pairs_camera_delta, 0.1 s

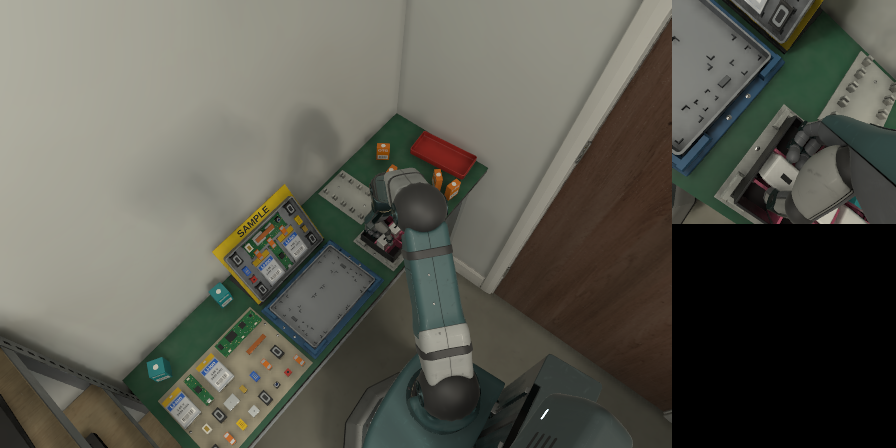R 147 50 1427, 46 76 47, -53 -20 83, 22, tips 15 33 122, 23 67 95, 5 73 102. Base. Camera 2134, -5 -49 -87

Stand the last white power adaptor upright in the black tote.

position x=+0 y=+0 z=+0 grip=-15 thumb thumb_x=+2 thumb_y=+7 thumb_z=-2 index index_x=+0 index_y=-1 index_z=+0 middle middle_x=+0 middle_y=-1 middle_z=+0
